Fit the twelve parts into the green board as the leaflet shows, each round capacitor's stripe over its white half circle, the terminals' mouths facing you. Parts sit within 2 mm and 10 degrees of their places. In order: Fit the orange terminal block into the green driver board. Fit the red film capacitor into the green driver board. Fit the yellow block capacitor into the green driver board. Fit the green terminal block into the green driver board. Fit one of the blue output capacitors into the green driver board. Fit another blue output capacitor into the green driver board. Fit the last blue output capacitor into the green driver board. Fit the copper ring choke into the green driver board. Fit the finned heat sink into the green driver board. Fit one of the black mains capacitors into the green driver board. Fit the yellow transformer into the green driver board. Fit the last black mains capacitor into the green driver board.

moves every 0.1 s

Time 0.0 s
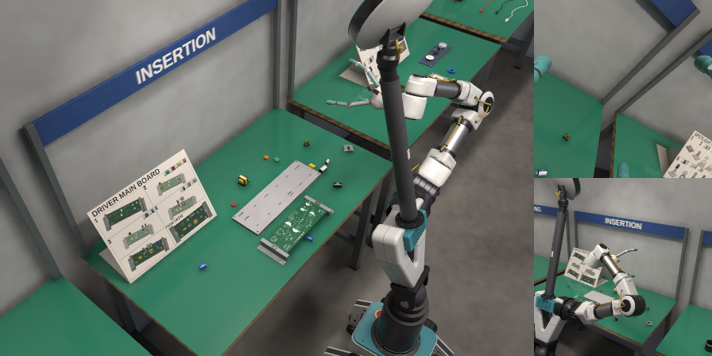C546 R572768625440528575574482565175t500404700i583548700m417548700e688775612

R500499498t500502500i498499500m502499500
Rt500506500i494496501m506496501
Rt500524505i477487506m523487506
Rt500527506i476486506m524486506
Rt500527504i476486504m524486504
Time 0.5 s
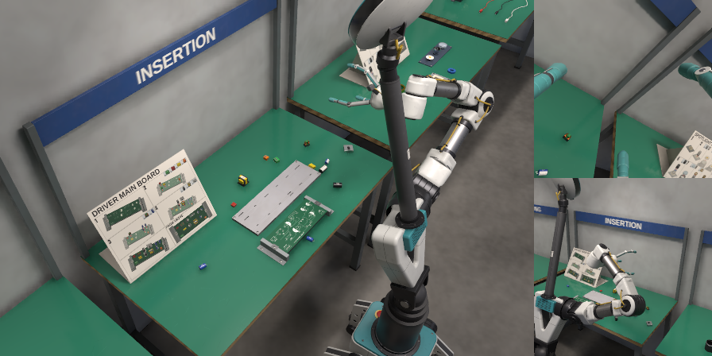C546 R572768625440528575574482565134t500426704i563536705m437536705e688775612

Rt500527502i476486502m524486502
Rt500527500i476486500m524486500
Rt500527499i480488499m520488499
Rt500527497i486492498m514492498
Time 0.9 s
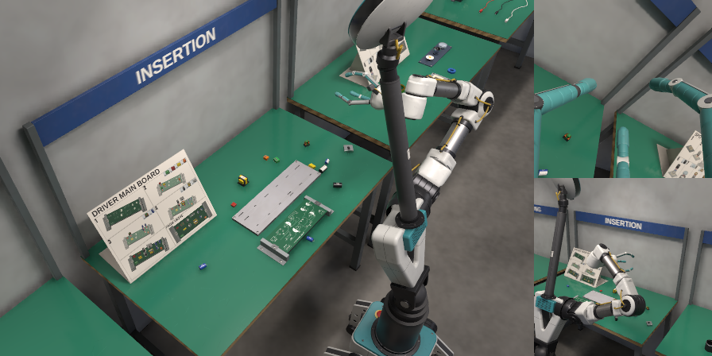C546 R572768625440528575574482565065t500462705i534519706m466519706e688775612

Rt500526495i490494497m510494497
Rt500526493i492496496m508496496
Rt500525492i493496496m507496496
Rt500524490i495497497m505497497
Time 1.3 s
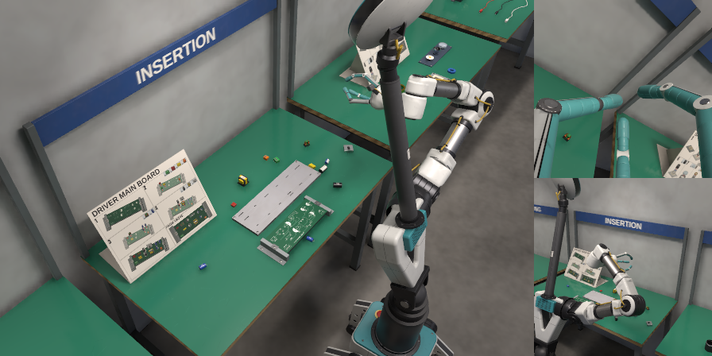C546 R572768625440528575574482565023t500497697i522513701m478513701e688775612

Rt500523488
Rt500522487
Rt500521486
Rt500520485
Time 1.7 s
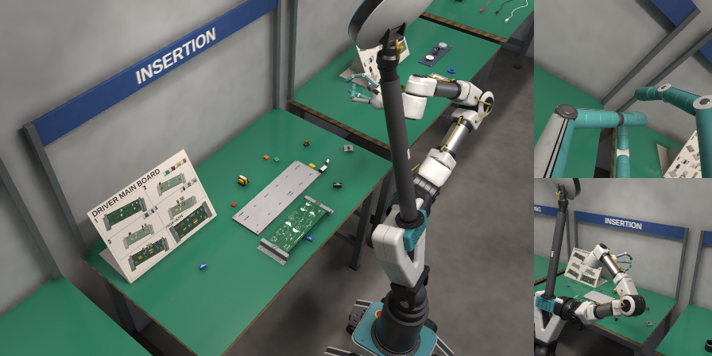C546 R572768625440528575574482565035t500527681i519511700m481511700e688775612

Rt500519484
R501497497t500518483
Rt500513484
hold
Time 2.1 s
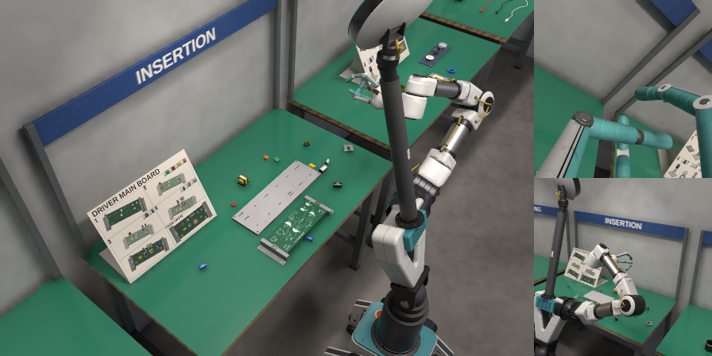C546 R573767625440528575574482565051t500551659i519511700m481511700e688775612

R500498497
hold
hold
hold
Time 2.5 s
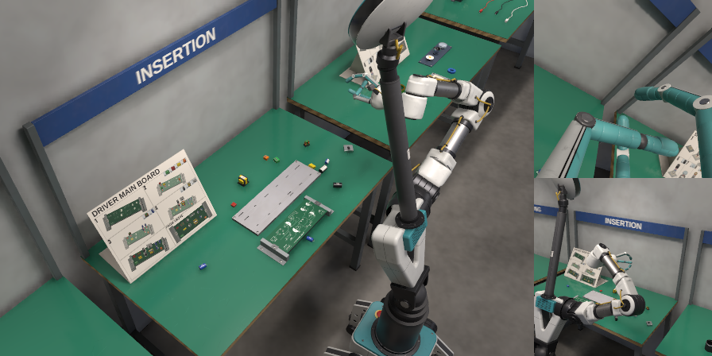C546 R572767624440528575574482565052t500553654i519511700m481511700e688775612

hold
R501497498
R501493497e505499499
R502488497e508493496
R503484496501500501500e510486493
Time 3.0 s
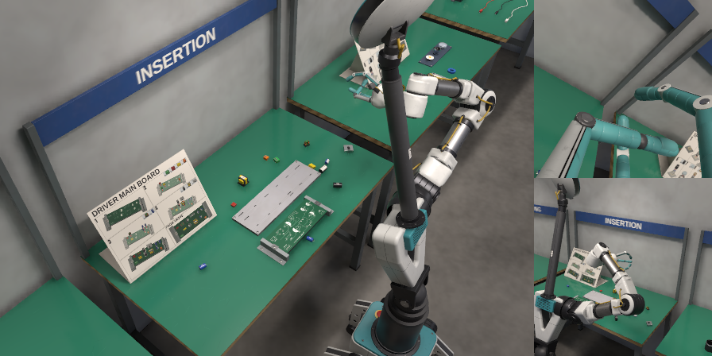C546 R573765624440528575574482565052t500553654i519511700m481511700e689773611

R503480496e512481492
R502476497e512475490
R501472498e513470489
R501468498e513466488
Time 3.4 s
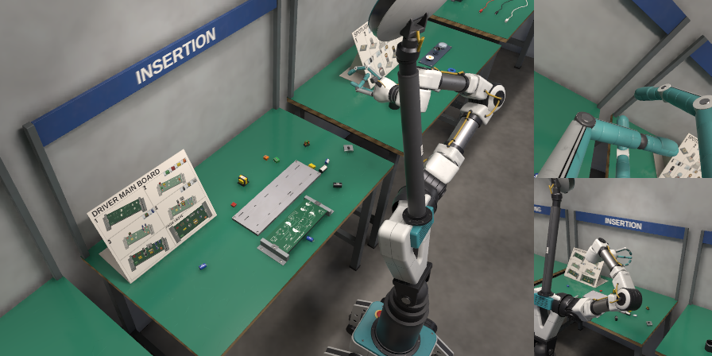C546 R573758624440527576574482565052t500553654i519511700m481511700e692764607

R501464497e512464487
R501464498e511464487
R500465498e511465489
R500467499e510466490
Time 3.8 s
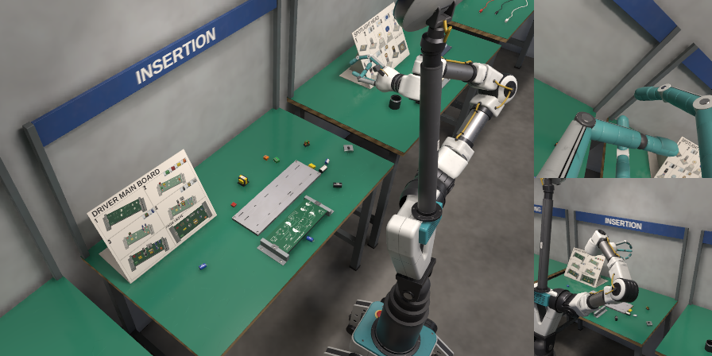C546 R574747623440527576574482565052t500553654i519511700m481511700e696751601

R500468498e510467491
R500471498e509469492
R500471498e508470493
R500473499e508471494
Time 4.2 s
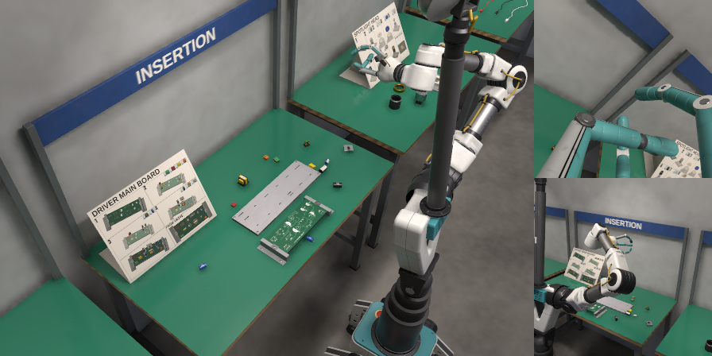C546 R574737623440527576574482565052t500553654i519511700m481511700e698739597

R500471499e507470494
R500472498e507470494
R500472498e506470495
R500471498e506470495
